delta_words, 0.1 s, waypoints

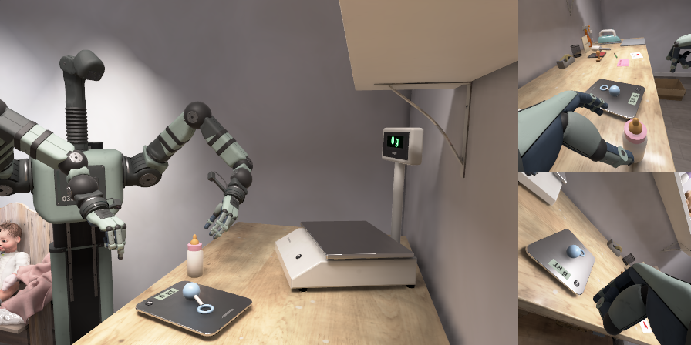R -326 300 810, 20 97 -17, 76 -26 -60, 0, tips 18 37 67, 14 40 105, 5 37 62, -9 34 56. L -134 287 984, -60 76 -23, -37 -1 93, 70, tips 13 2 105, 20 -81 105, 5 -80 105, -8 -34 55. Camera 415, 0 12 99, 100 -1 0

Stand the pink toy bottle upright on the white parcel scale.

R up 1 tipaway 0t500500500i500500500m500500500r500500500 L left 19 down 30 near 7 tipaway 0 close 8t500495501i500503500m500504500r500500500
